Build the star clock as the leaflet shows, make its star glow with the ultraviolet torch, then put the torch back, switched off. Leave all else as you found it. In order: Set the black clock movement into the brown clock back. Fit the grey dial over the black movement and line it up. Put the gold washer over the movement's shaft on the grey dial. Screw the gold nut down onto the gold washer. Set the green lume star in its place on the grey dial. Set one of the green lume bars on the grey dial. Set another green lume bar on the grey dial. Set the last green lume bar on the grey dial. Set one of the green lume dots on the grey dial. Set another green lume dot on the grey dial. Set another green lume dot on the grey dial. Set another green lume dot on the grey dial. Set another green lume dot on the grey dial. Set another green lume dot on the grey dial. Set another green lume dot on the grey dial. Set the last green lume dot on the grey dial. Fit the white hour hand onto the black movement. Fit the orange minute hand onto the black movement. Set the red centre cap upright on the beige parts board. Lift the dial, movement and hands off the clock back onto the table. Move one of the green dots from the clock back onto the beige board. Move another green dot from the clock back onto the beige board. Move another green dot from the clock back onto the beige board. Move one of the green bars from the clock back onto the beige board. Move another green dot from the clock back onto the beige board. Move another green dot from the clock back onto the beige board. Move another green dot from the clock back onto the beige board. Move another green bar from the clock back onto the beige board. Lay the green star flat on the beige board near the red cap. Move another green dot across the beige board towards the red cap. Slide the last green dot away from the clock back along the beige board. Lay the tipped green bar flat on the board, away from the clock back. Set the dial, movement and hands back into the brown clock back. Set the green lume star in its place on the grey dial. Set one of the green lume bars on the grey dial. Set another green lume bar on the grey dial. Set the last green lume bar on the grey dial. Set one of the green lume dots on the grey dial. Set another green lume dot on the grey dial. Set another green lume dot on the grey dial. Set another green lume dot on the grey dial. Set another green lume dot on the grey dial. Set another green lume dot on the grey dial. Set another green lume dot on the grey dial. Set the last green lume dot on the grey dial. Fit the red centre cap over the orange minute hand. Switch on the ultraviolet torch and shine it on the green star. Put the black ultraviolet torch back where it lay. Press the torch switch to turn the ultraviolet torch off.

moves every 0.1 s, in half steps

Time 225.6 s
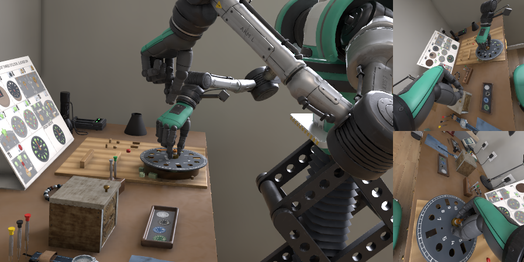C514 R495591529499600500446499416013t515526625i515563626m507543574r490540567l479539560e563548613 L492536446500600500559500419000t514459623i518448626m506456568r490458560l479460554e565532390

Rt501512497i502488496m500500498r500500498l500500499
R501502503t502524493i504479492m500500497r500500497l501500497
R501498503t503530489i505473488m500500497r500500497
R502492501t503528490m500500497r500500497l501501497
R500486500i504472488m500500497r500500497l501500497
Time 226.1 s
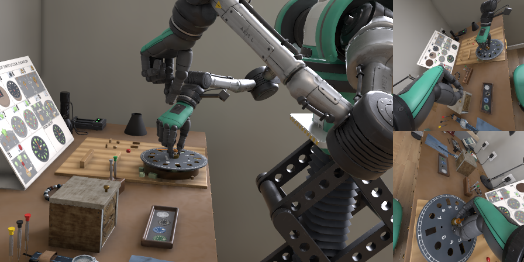C514 R496590530499600500446500416005t514531623i516559625m507544570r490540563l479540556e563548613 L492536446500600500559500419000t514459623i518448626m506456568r490458560l479460554e565532390

R500482500t504527490m500500497r500500497
R500484500t503522491m500500497r500500497l500500498
R500480500i504476488m500500497r500500497l500500498
R500482500t502521492i504475488m500500497l500500498
R500486500m500500497r500501498l500501498
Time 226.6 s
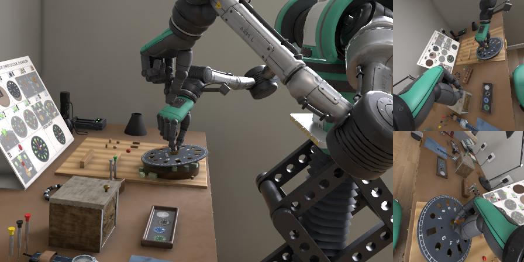C514 R496586530500600500446500416000t515535623i517555624m507544566r491540559l479540553e562547614 L492536446500600500559500419000t514459623i518448626m506456568r490458560l479460554e565532390

Rt503523491i504476489m500500497
R500492500t504525490m500501498r499501498
R500498500r499501499l500501499
Ri503483491m500501499
Rt501498503i498505504m499499511r500499509l500498508
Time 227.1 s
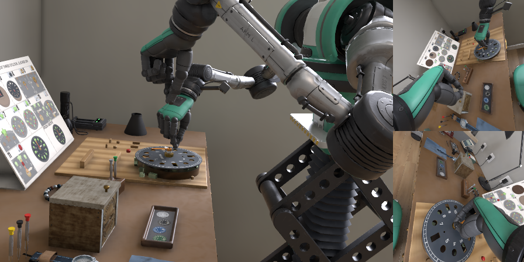C514 R495585530499600500446500416000t514540622i518548622m507545563r490541557l478541551e562547614 L492536446500600500559500419000t514459623i518448626m506456568r490458560l479460554e565532390

Rt501499503
Rt501501502i499502502
Rt501505501
Rt502510497i502488496m500500499r500501500l501500500
R500496500t502510496r500500499l501500499
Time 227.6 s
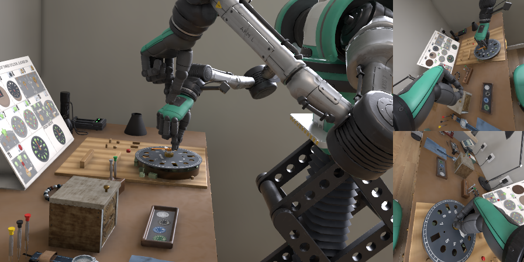C514 R496585530500600500446500416000t515540625i517551625m506543573r490540566l479539559e562547614 L492536446500600500559500419000t514459623i518448626m506456568r490458560l479460554e565532390

R500486500t501495499i500503500m500500499
R500478500500490500500t500478501i498523502m500500501r500500501l500501500
R499478502500470500500t500472500i498531501r500500501l500500501
R496482502501442498500t500475500
R493480503501412498500i500517498
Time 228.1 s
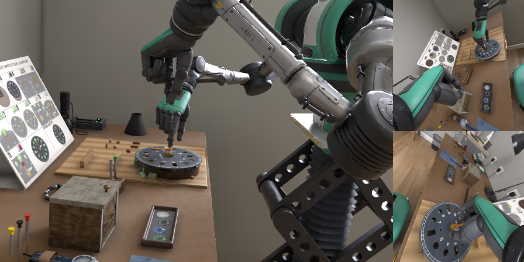C514 R495581530500600501472501404034t515512625i515579626m506543574r490540566l479539560e557544614 L492536446500600500559500419000t514459623i518448626m506456568r490458560l479460554e565532390

R491480504500390500500e425494461
R491484504500382500500
R492490502500380500500
R492498502500380500500
R492504502500388500500e418470438
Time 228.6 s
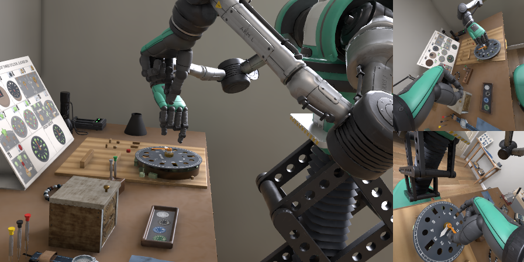C514 R493578531500600499569500428040t515509625i515584625m506543574r490540566l479539560e537542601 L492536446500600500559500419000t514459623i518448626m506456568r490458560l479460554e565532390

R494506501501410498500e431452460
R496504502503440499500e450452478
R499502502502472501500
R501502503500492500500
hold
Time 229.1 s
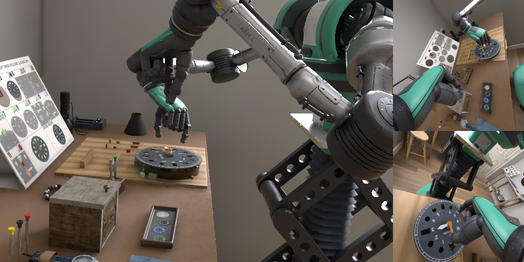C514 R492579532500600500591500458040t515509625i515584625m506543574r490540566l479539560e527534595 L492536446500600500559500419000t514459623i518448626m506456568r490458560l479460554e565532389

hold
hold
Rt500496500i501505500m500500508
Rt500489500i504513500m499510530
Rt500483499i505515500m499538547
